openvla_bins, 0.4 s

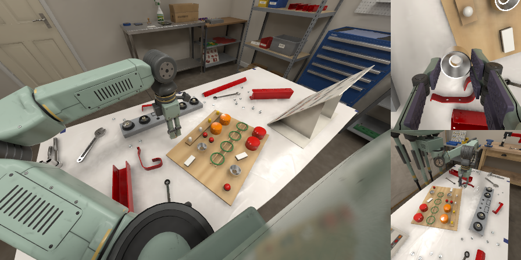R -93 -3 526, 0 67 74, 53 63 -57, 41. Base. Head -29 48. Camera 505, 0 -67 -74

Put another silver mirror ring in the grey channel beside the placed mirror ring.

72 92 159 128 128 128 68 128 128 128 128 128
